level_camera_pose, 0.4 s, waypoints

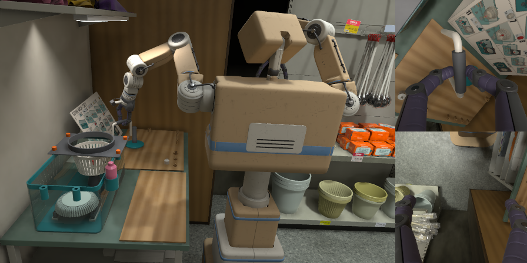R 375 238 1368, 0 100 0, -100 0 -5, 126, tips 0 -74 146, 0 74 147. L -328 476 1278, -30 91 28, -67 -41 61, 11, tips 0 12 145, 0 -16 146. Base. Camera 711, 3 37 93, 100 -7 0
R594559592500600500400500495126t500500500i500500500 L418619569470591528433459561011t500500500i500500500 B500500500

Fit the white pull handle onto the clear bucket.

L418611568467591524426459554000t500478489i500533483
